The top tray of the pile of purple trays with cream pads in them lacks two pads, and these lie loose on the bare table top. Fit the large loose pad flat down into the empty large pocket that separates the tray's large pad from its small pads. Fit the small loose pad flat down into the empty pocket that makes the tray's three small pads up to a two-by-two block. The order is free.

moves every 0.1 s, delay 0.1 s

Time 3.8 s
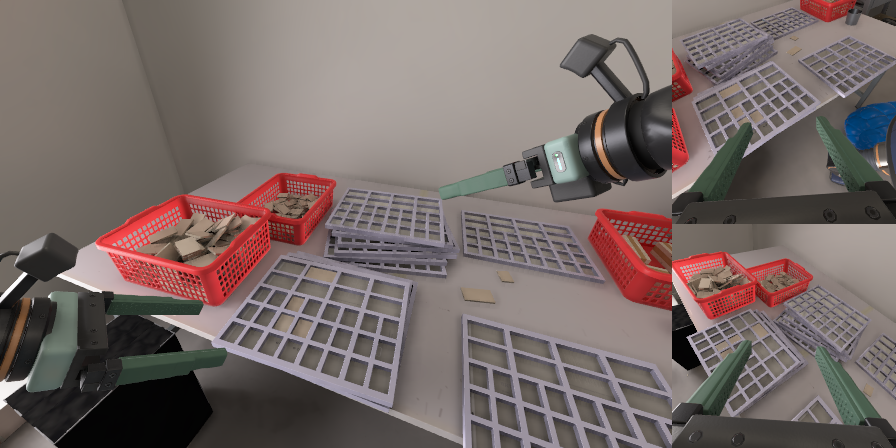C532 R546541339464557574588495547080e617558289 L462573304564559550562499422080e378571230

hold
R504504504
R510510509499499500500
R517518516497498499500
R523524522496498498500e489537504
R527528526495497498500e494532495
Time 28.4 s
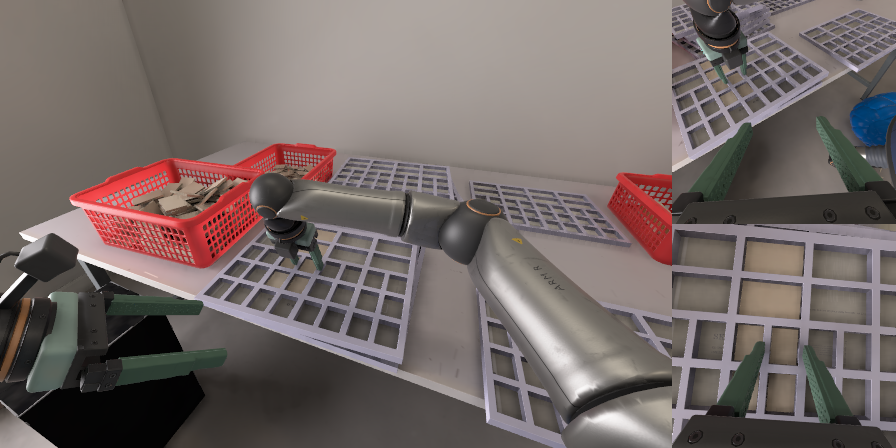C532 R485601366513590541595500468047e546552326 L462573304564559550562499422080e378570230

R501481499501497500500
R503471496502494499500
R505464492502491499500
R507461487503490499500
R510461483503490499500e519473496
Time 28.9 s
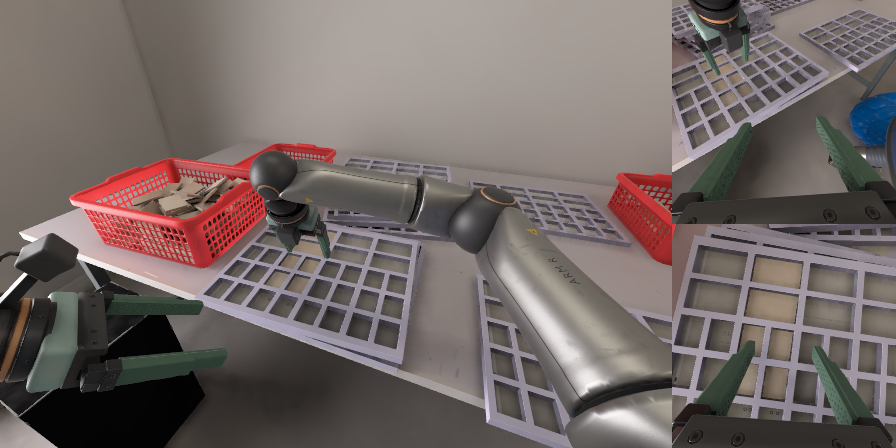C532 R486589365510589544597500477076e549547326 L462573304564559550562499422080e378570230

R512467481503491499500e521470494
R512473482502493500500e520474493
R509482485501495500500e515482494
R507488488
R504495494
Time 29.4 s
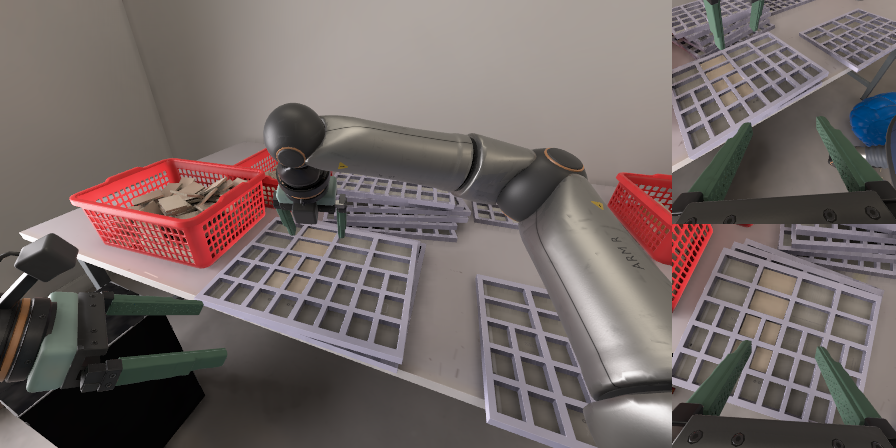C532 R492573355503587550600501492080e560534323 L462573304564559550562499422080e378570230

hold
R500500500500500499500
hold
hold
hold
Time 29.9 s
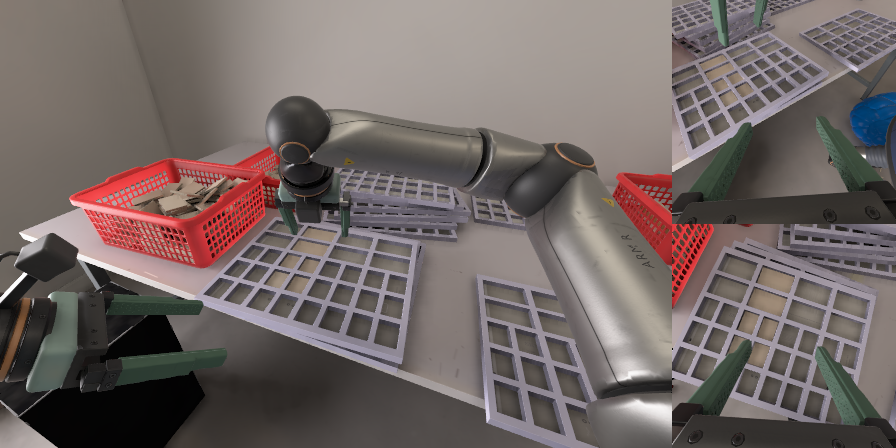C532 R493571354504587550600500493080e561533323 L462573304564559550562499422080e378570230

hold
hold
hold
hold
hold
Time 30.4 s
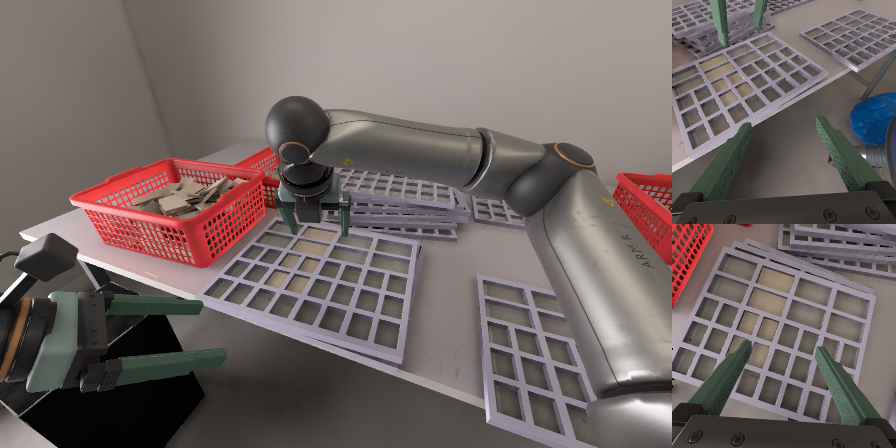C532 R493571354504587550600500493080e560533323 L462573304564559550562499422080e378570230

hold
hold
hold
hold
hold
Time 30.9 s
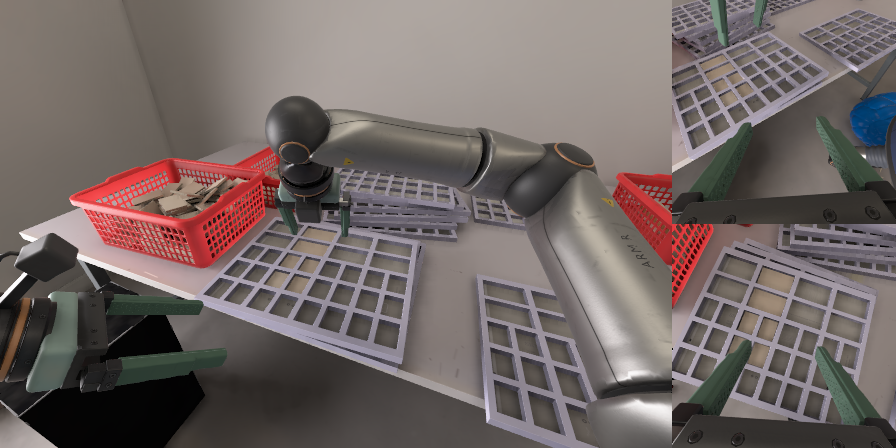C532 R493571354504587550600500493080e560533323 L462573304564559550562499422080e378570230

done
